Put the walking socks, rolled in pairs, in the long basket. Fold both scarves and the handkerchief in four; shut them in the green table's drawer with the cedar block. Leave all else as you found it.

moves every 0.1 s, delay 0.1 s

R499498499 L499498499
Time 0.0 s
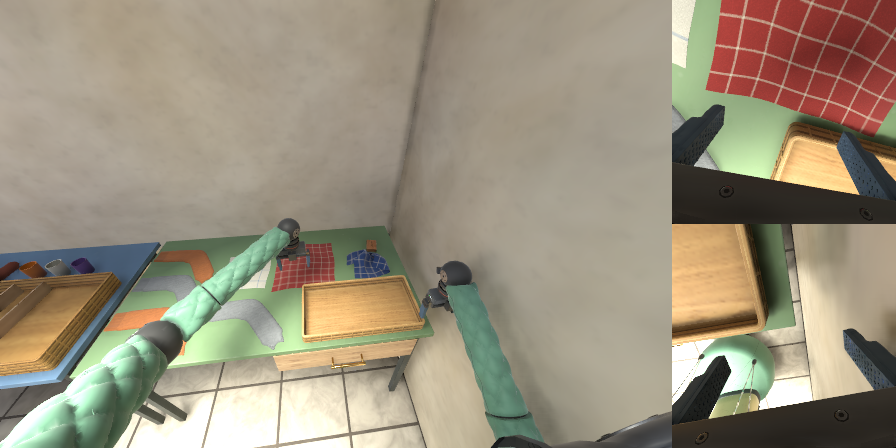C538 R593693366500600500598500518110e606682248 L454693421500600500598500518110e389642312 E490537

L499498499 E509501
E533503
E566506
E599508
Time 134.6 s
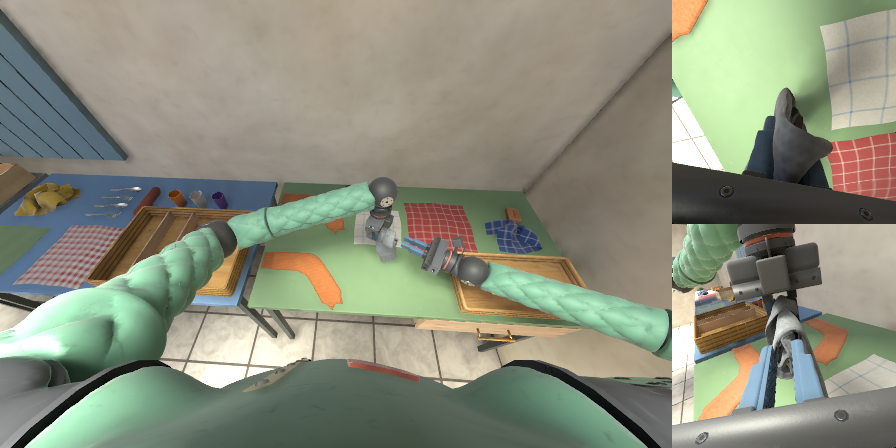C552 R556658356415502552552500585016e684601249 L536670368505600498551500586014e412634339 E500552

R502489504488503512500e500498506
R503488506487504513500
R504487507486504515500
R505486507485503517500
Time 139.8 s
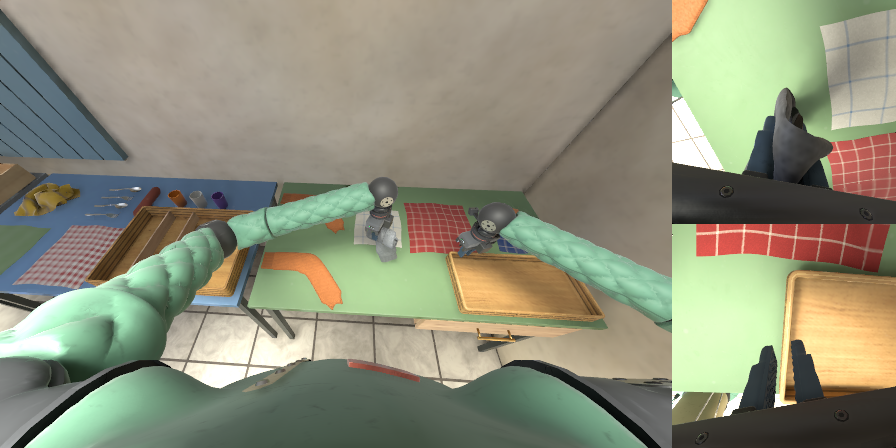C552 R614678354503600503598497522016e684602250 L536670368505600498551500586014e412634338 E500552

R496496496498503502500
R497497497499502501500
R498498498
hold
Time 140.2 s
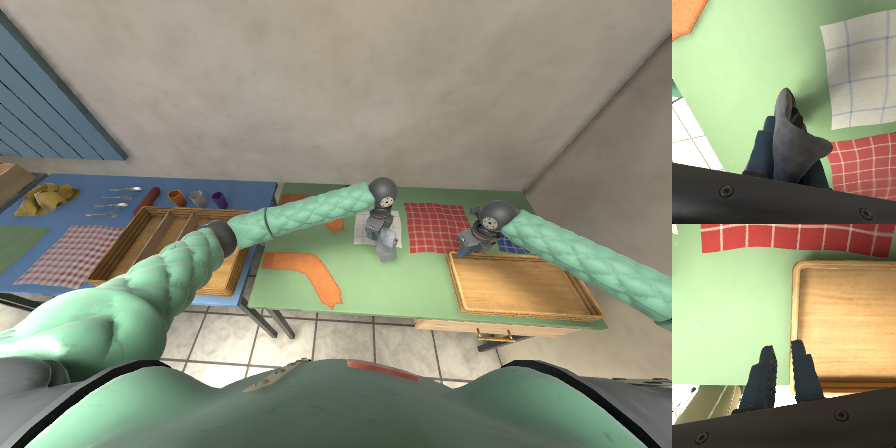C552 R613677353500600500598500518016e684602250 L536670368505600498551500586014e412634338 E500552

hold
L498498498
L495498498500502500500
L492499497500505500500
L488499496500508500500
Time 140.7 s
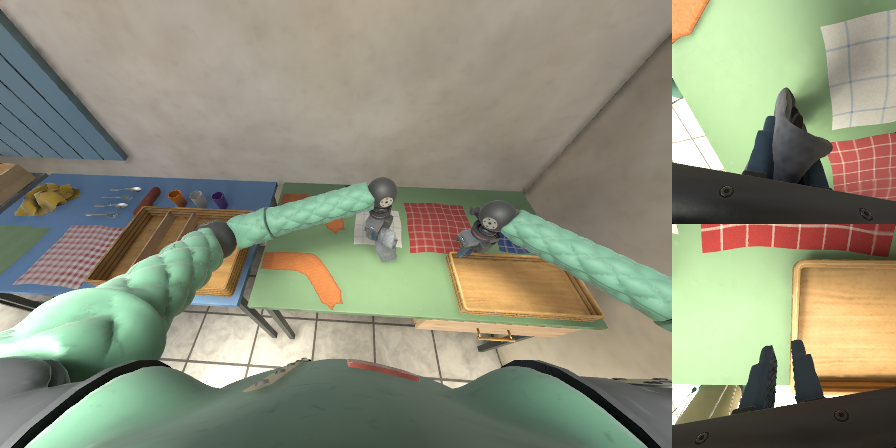C552 R613677353500600500598500518016e684602250 L535670368505600497553500585014e410634338 E500552

L486499495501511501505
L485499495501513501500
L486500495501514501500
L488501495500514501500
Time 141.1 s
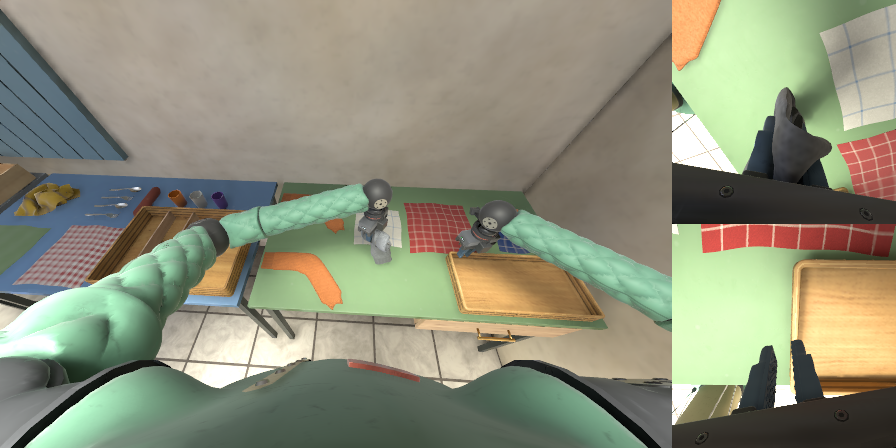C552 R613677353500600500598500518016e684602250 L530671366503600498566499575014e405631339 E500552

L490501495500514501500e494490505
L492501495501514500500
L493501496501515500500
L494502496501515501500
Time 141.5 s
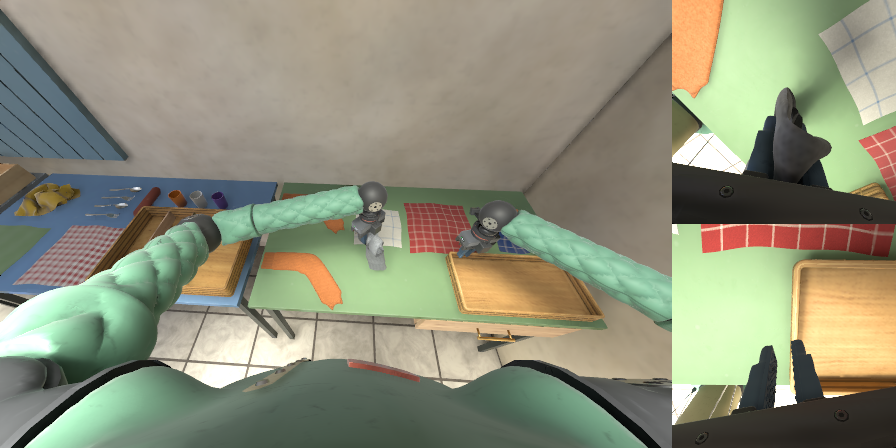C552 R613678353500600500598500518016e684602250 L526672364502600498580499559014e401628340 E500552

L495501496501515501500
L497502497501514501500
L498503498501514500500
L500504498501512499500
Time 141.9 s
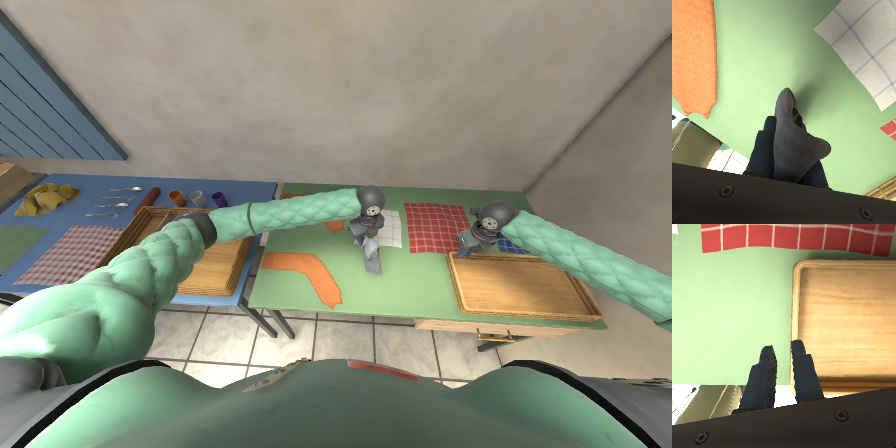C552 R613677353500600500598500518016e684602250 L525673364500600500591500541014e400626341 E500552

L502506498501510497500
L506510498501508495500
L510514498501505494500e504506498
L515517499502504494500
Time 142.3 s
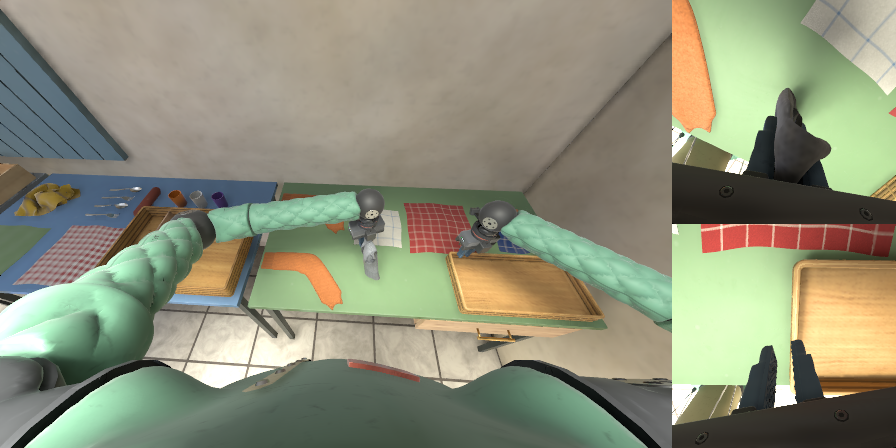C552 R613677353500600500598500518016e684602250 L526677363504600501596496529014e399626340 E500552

L518519500502504494500
L519521499502505493500
L520522498502505493500
L518519499502504492500
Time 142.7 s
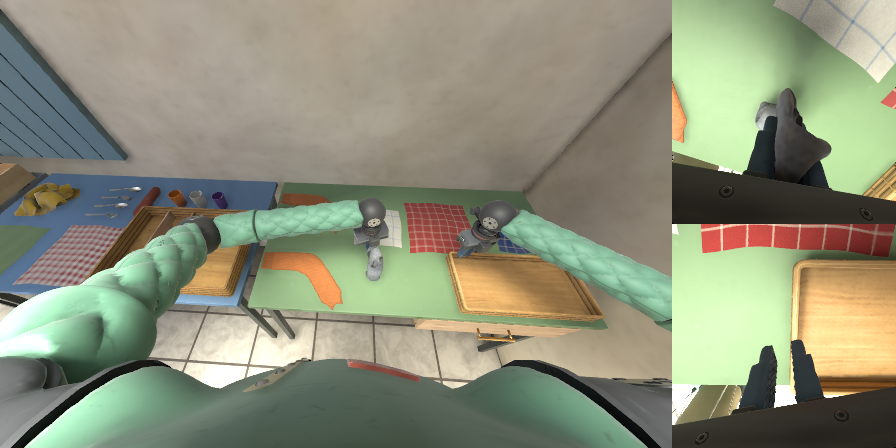C552 R613677353500600500598500518016e684602250 L535687363514599502597485521014e403632338 E500552

L517517499502503491500
L518515499503502489500e504513490
L519513499503501487500e502514488
L519512499503500485500e500516485
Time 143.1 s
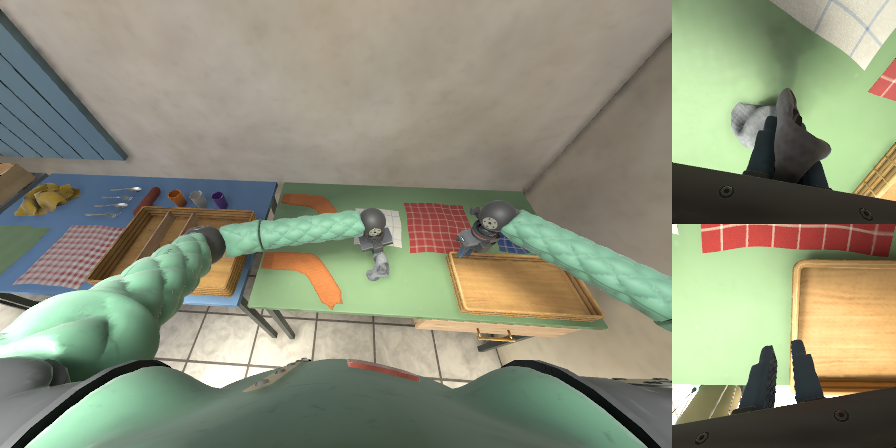C552 R613677353500600500598500518016e684602250 L543694363528596505594472517014e404638333 E500552

L519512499503500485500
L518511499503500485505
L516510499503500485500
L513511499503500485500
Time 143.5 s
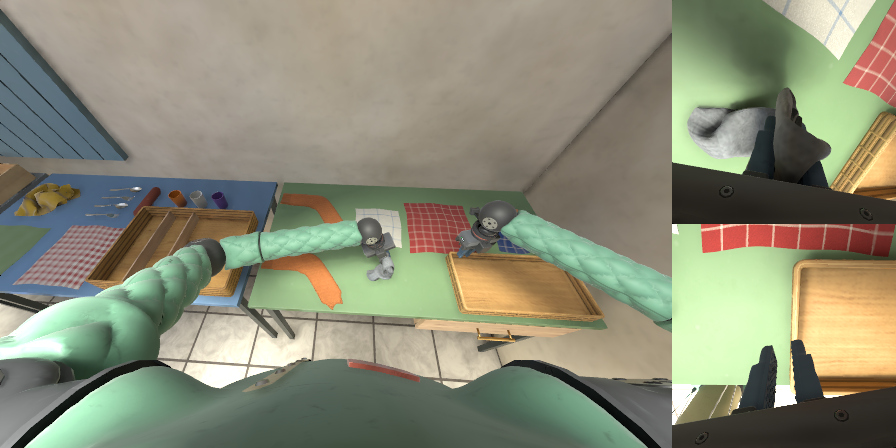C552 R613677353500600500598500518016e684602250 L550700363545589508588454516014e403643328 E500552

L510510500503500485500
L508511500503500485500
L506511500503500485500
L505510500502500486500e497509488
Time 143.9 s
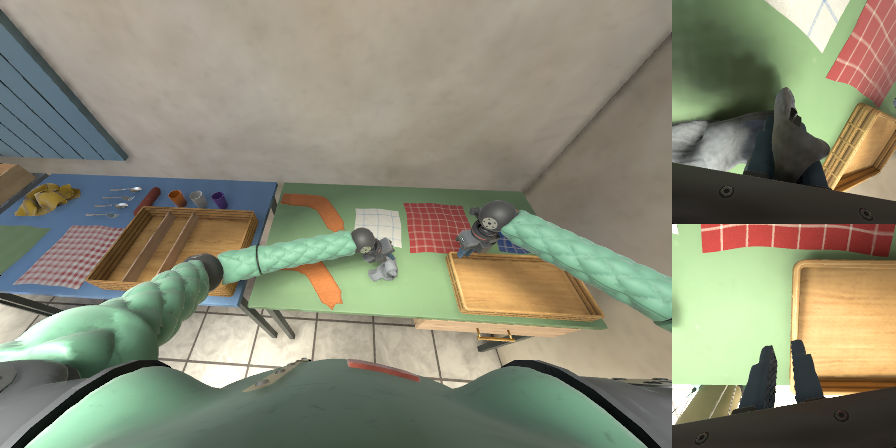C552 R613677353500600500598500518016e684602250 L556706364565575511574434513014e400652317 E500552

L503509500502500488500e498506492
L502506499502500491500e500505494
L501504500502499493500e501503496
L500501499e502501500
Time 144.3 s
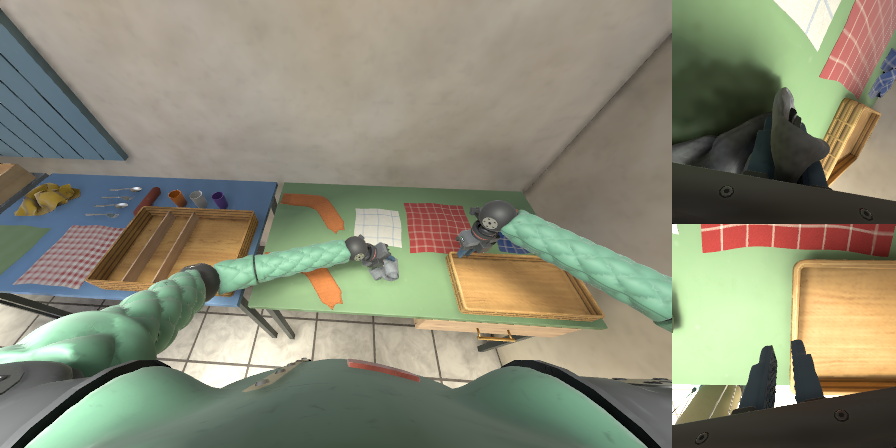C552 R613677353500600500598500518016e684602250 L558709364575565513564424511014e399654314 E500552

Le503499502
hold
hold
hold
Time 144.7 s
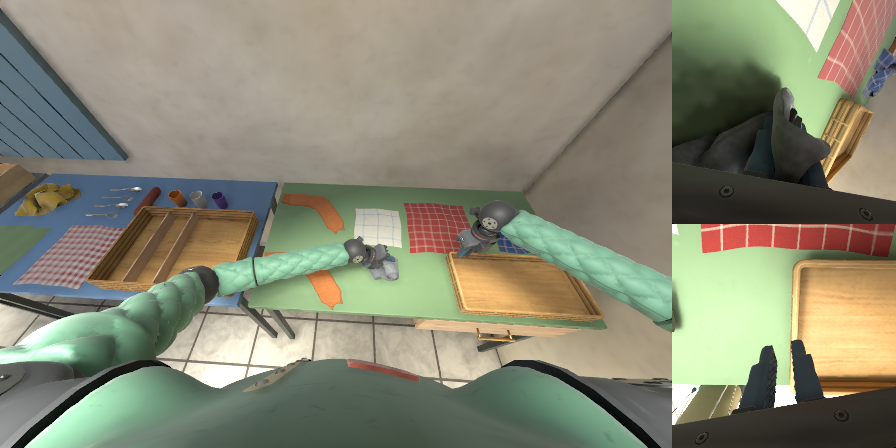C552 R613677353500600500598500518016e684602250 L558710364577562514561422511014e398655313 E500552

hold
hold
L501498500500501498513
L503497500500501497528
L504495500501501497500
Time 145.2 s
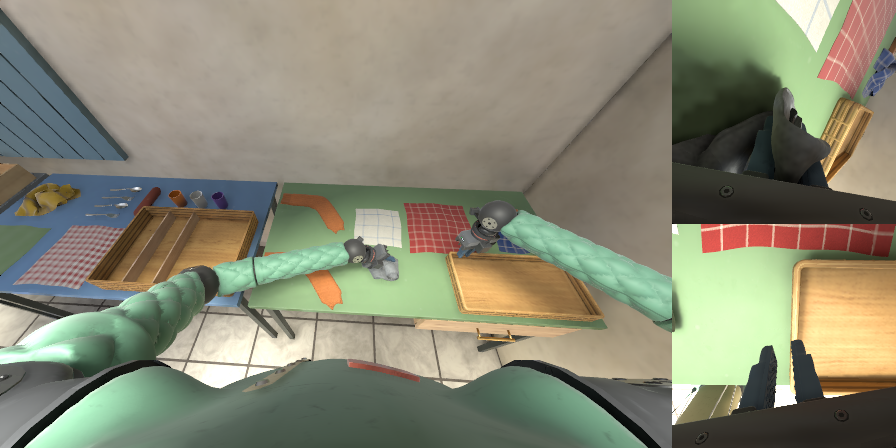C552 R613678353500600500598500518016e684603250 L558710364578561514560421511014e399654314 E500552

L504493499501501497538
L503492500
L501492499500500499505
L496493498
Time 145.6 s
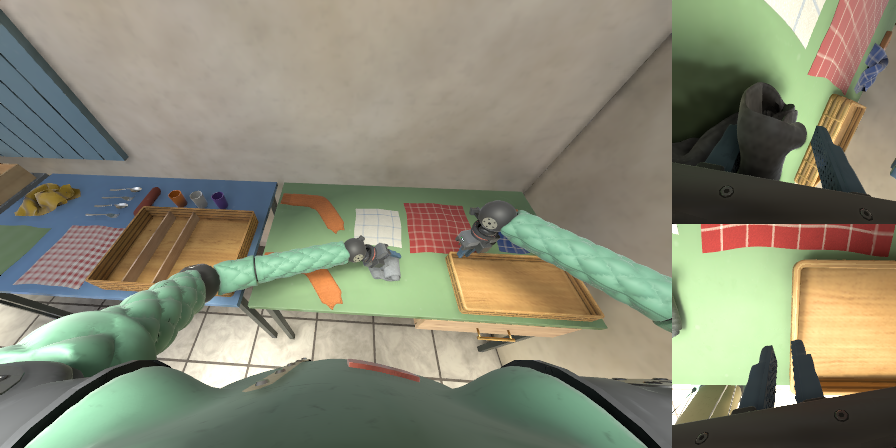C552 R613678353500600500598500518016e684602250 L560708365580558513558419510062e399654314 E500552

L490494497
L484495496500500501500
L480496496500500502500
L479495495499500503500
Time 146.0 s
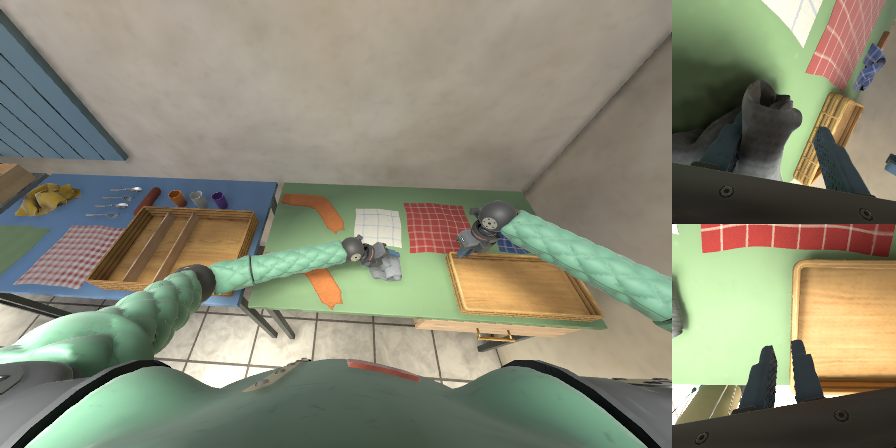C552 R613678353500600500598500518016e684602250 L555706364579559513558419510062e393653313 E500552

L478494495499500504500
L479492495499500506500
L480489495499500509500
L483484496498500511500
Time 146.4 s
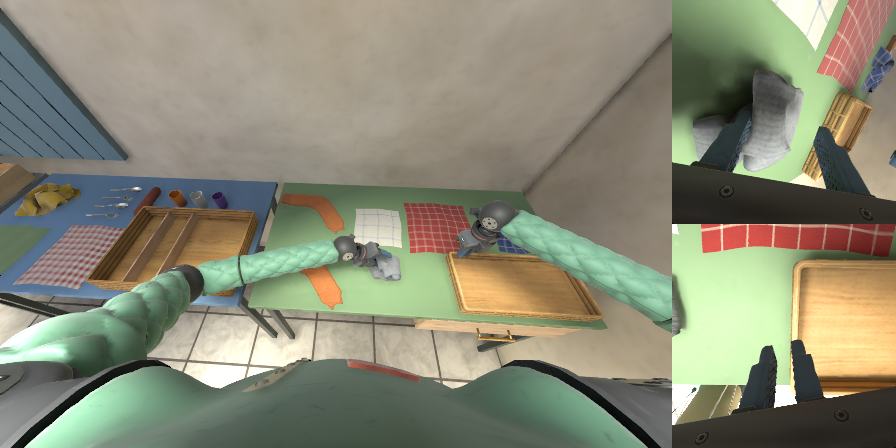C552 R613677353500600500598500518016e684602250 L547704362575565513564424511062e387650312 E500552

L485481497498500512500e499485519
L490486498499500508500
hold
L499499499499500501500
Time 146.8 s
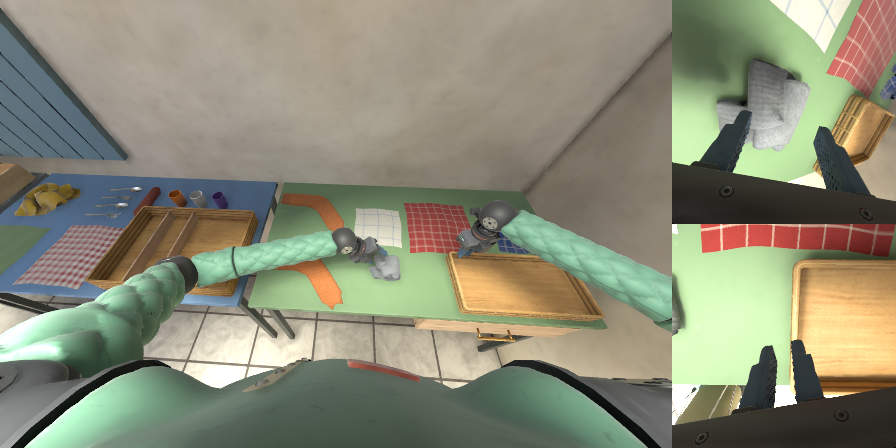C552 R613677353500600500598500518016e684602250 L542698361566575512574433513062e386646316 E500552

hold
L499499499500500500500
hold
hold
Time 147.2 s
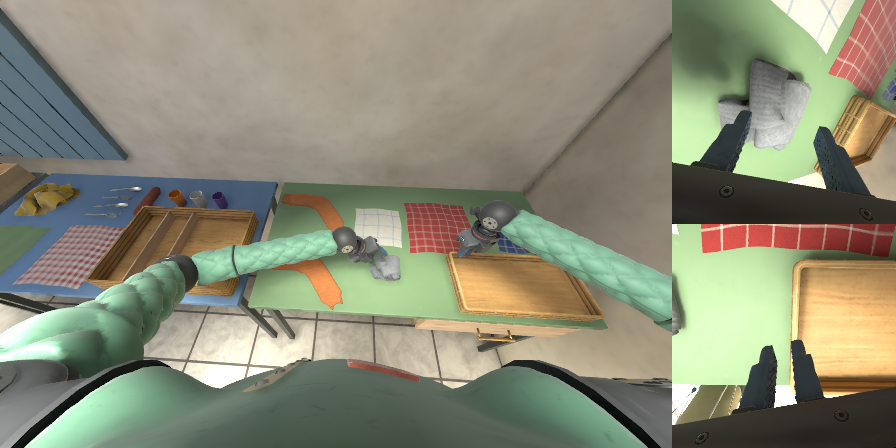C552 R613677353500600500598500518016e684602250 L542698361565575511574434513062e386646317 E500552

L499497499500500502500
L499495499499500504500
L499493499499500507500
L499493499499500509500
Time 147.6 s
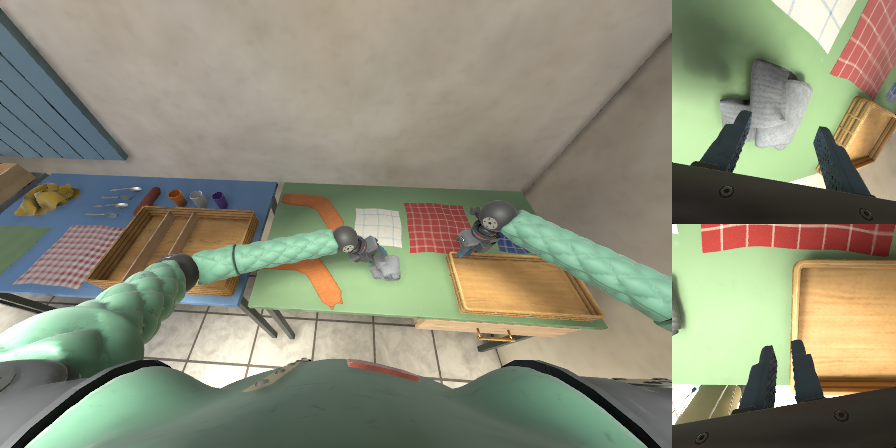C552 R613677353500600500598500518016e684602250 L542697361562578510577437514062e388644319 E500552

L499491499498500511500
L499491498498500512500
L500491499498500513500
L500493498498500513497
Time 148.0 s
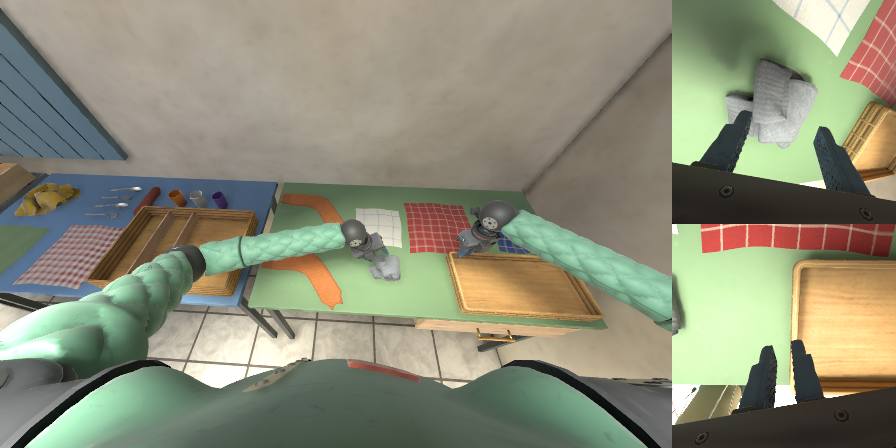C552 R613677353500600500598500518016e684602250 L541694361548587509586451515062e394641326 E500552

L501493498498500513500e525487523
L500494498498500513500
L502494498498500513500
L503495496497500513500
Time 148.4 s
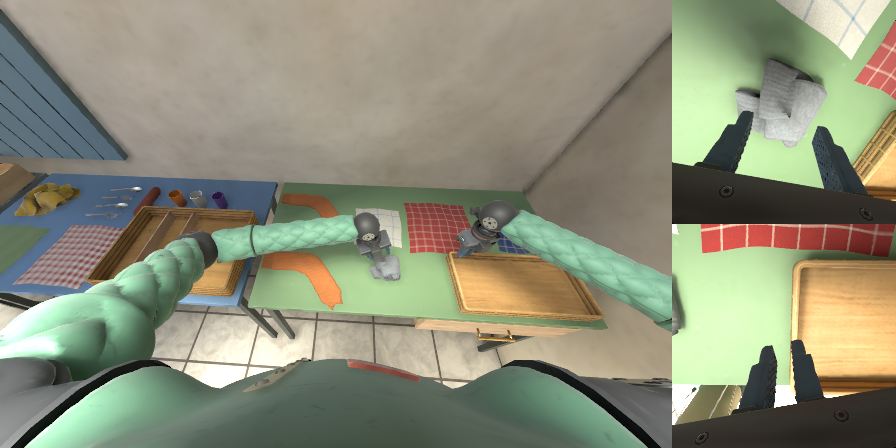C552 R613677353500600500598500518016e684602250 L542692361530595506594469517059e403636334 E500552

L504495494497500513500
L505495493498500513500
L505496493498500512497
L505496493498500510500
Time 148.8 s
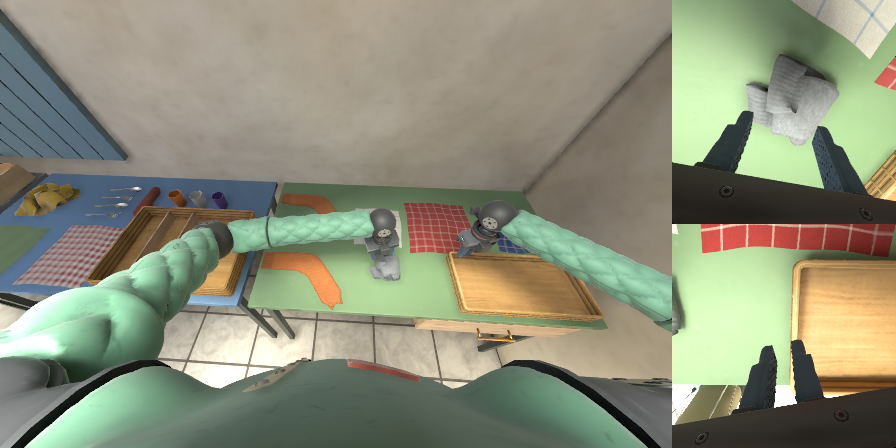C552 R613677353500600500598500518016e684602250 L544691359514599502597486517059e411634339 E500552

L504496494499500508500
L502498495499500506500
L501498496
L500498498500500501500
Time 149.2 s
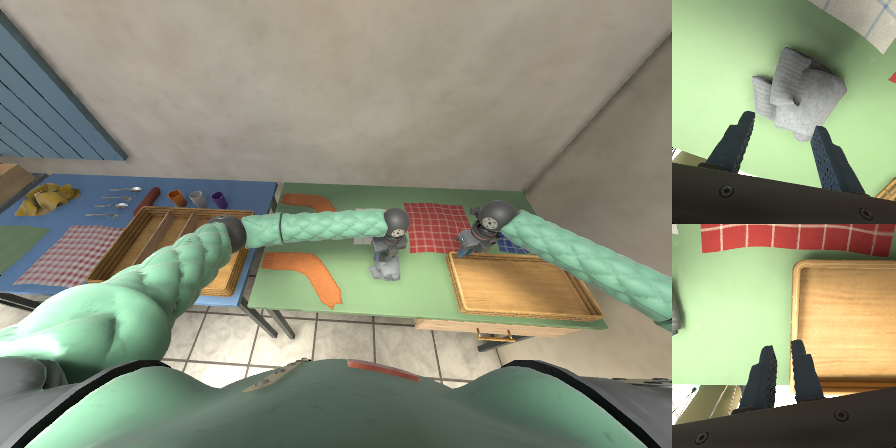C552 R613677353500600500598500518016e683602250 L546690357501600500598499518056e420632342 E500552

hold
L499499499
hold
hold
R498499499500500500503 L494497503
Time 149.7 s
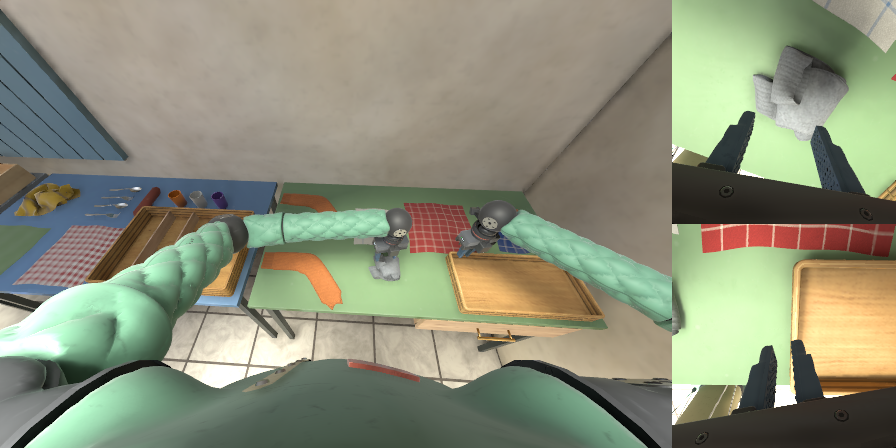C552 R613677353500600500598500518016e684602250 L546690357500600500598500518056e420632342 E500552

R496499499500500500506 L487496507e493493504
R494499499500501500500 L479494511500501500500
R492499499500501500511 L474493514
R491500499 L471492517500501500500
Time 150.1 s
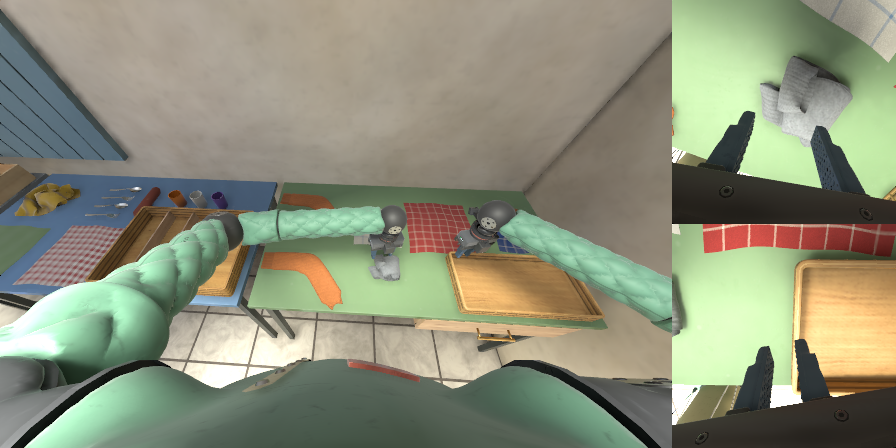C552 R611678353500600500599500517028e683604250 L540688360500600500599500517056e413629343 E500552

R491500499500500500505 L468492519500502500500
R490500499500501500500 L467492520
R489501499500501500505 L467493521500501500500e477487502
R489501499 L468494521500501500500
